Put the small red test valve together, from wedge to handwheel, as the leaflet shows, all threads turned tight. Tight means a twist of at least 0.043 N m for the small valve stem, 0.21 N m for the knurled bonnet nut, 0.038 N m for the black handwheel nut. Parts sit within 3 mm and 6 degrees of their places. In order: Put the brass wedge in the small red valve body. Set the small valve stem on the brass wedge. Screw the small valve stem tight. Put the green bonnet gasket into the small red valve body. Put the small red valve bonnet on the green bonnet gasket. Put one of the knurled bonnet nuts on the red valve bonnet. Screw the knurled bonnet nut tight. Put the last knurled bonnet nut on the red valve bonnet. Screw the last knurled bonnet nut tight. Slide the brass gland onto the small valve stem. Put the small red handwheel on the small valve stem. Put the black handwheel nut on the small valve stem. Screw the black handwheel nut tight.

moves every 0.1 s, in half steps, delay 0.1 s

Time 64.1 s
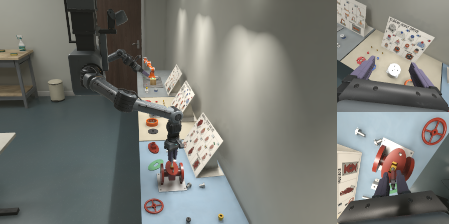C524 R514715564500600500430500428022e452614542 L458657811568564535545500411094e342639794

R499500498499396498500
R500500500500398500500e505484502
R500500500500398500500
R501498502500398500500
R500500500500398500500
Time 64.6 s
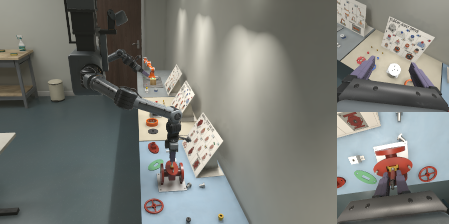C524 R514715564501600500522500402022e452611542 L458657811568564535545500411094e342639794

R500500500500398500500e508482505
R500500500500398500500
R500500500500406500500
R500500500500442500500
R500500500500480500500
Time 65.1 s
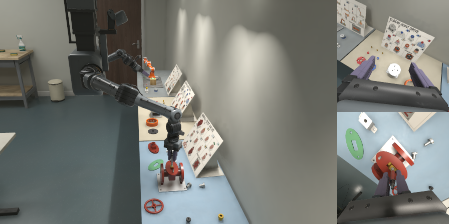C524 R514715564500600500591500458022e454607544 L458657811568564535545500411094e342639794

hold
R500500500500500500478
hold
hold
hold
hold
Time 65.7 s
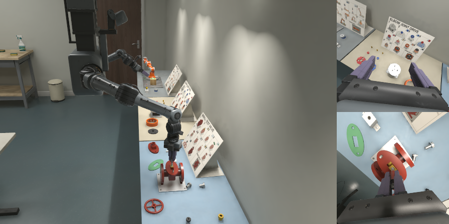C524 R514715564500600500592500462012e454607544 L458657811568564535545500411094e342639794

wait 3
R500500500500544500500
R500500500500588500500
R500500500500600500500
R500500500500600500500
R500500500500600500500e495506498
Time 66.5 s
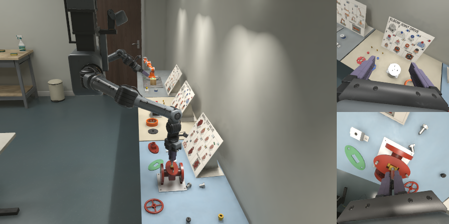C524 R514715564500600500561500420012e453609543 L458657811568564535545500411094e342639794

R500500500500600500500
R500500500500600500500
R500500500500602500500
R500500500500602500500
R500500500500602500500
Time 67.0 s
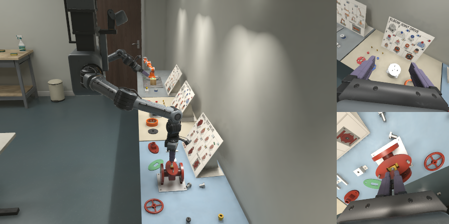C524 R514715564500600500468500405012e452613542 L458657811568564535545500411094e342639794

R500500500500600500500
R500500500500600500500
R500500500500602500500e500506500
R500500500500602500500
R500500500500600500500
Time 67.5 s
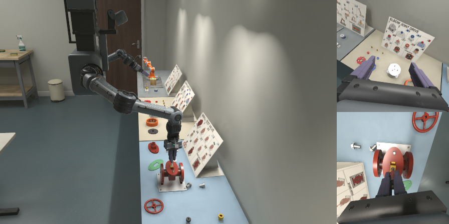C524 R514715564500600500404500473012e451616542 L458658811568564535546500411094e342639794

R500500500500600500500
R500500500500600500500
R500500500500602500500
R500500500500602500500e498506501
R500500500500600500500
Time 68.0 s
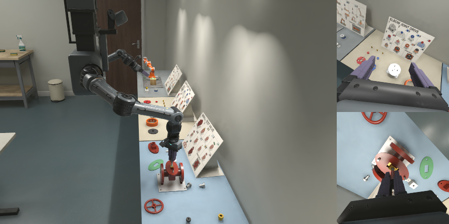C524 R514715564500600500424500565012e450620542 L458657811568564535545500411094e342639795

R500500500500600500500
R500500500500600500500
R500500500500602500500
R500500500500602500500
R500500500500600500500e497504499
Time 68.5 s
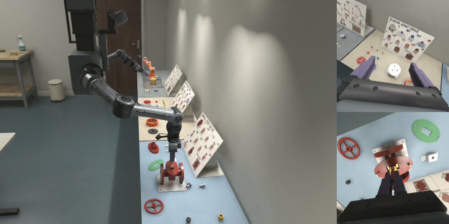C524 R514716564500600500511500599012e449622542 L458657811568564535545500411094e342639794

R500500500500594500510
R500500500500558500500
hold
R500500500500502500500
hold
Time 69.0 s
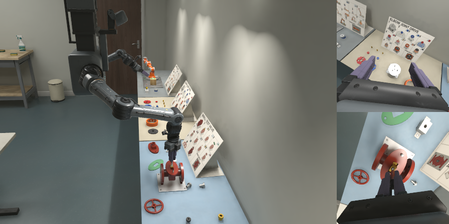C524 R514716564500600500569500573012e449624542 L458657811568564535545500411094e342639794

hold
R500500500500492500500
R500500500500456500500
R500500500500418500500
R500498500500402500500
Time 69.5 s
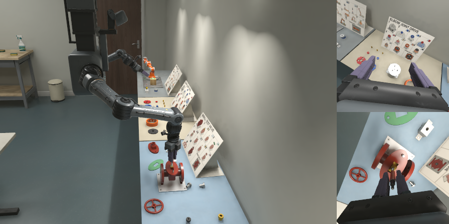C524 R514716564500600500557500582022e449624542 L458657811568564535545500411094e342639794

R500498500500398500500
R500500500500398500500e504486500
R500500500500400500500
R500500500500400500500
R500500500500398500500
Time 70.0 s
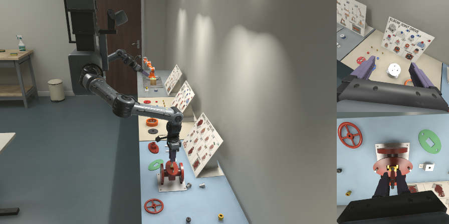C524 R514715564500600500465500594022e450621542 L458657811568564535545500411094e342639794

R500500500500398500500
R500500500500398500500e507484502
R500500500500398500500
R502500499500398500500
R500500500500398500500
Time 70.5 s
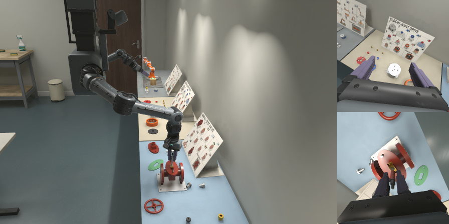C524 R514716564500600500403500523022e451617542 L458658811568564535546500411094e342639794

R500500500500400500500
R500500500500400500500
R500498500500398500500e503482501
R500500500500398500500
R503500501500400500500
